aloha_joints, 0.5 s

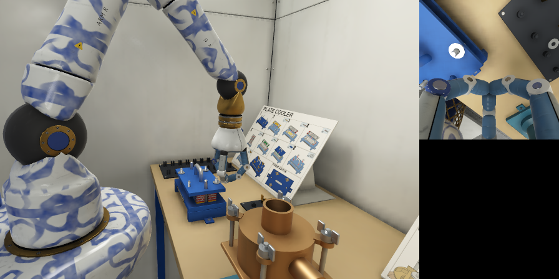R joints -12 20 -14 121 8 40 80, 442 -4 965, 0 0 -100, 4 -100 0, 0, tips 0 -8 133, 6 4 134, -7 4 134. Torso joints 575. Base. Camera 53 -462 1232, 56 79 -25, 82 -57 2
[-0.201, 0.347, -0.246, 2.106, 0.133, 0.704, 1.398, 0.00, 0.000, -0.008, 0.133, 0.006, 0.004, 0.134, -0.007, 0.004, 0.134, 0.575, 0.000, 0.000, 0.000]

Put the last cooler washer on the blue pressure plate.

[-0.092, 0.460, -0.208, 2.004, 0.148, 0.694, 1.186, 0.23, 0.000, -0.025, 0.132, 0.022, 0.013, 0.132, -0.022, 0.013, 0.132, 0.575, 0.000, 0.000, 0.000]
